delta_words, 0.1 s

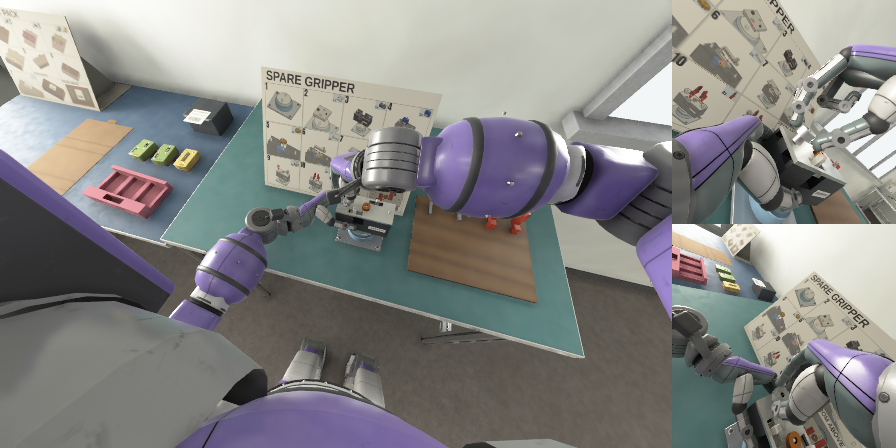R 17 409 299, -1 100 -1, -38 0 93, 18, tips 15 31 124, 23 63 125, 6 64 125, -10 43 56. L 47 482 292, 94 19 -29, -29 0 -96, 50, tips 15 -14 124, 22 -78 125, 4 -79 125, -12 -79 122. Base. Head 15 61. Camera 1402, 0 87 48, 100 0 0

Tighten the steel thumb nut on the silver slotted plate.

R away 1 cw 29 tipright 1 close 15t502507498i500497499m500496499r500500500 L down 2 tipaway 0 close 14t500463490i498522496m499510498r499505499 B500500500
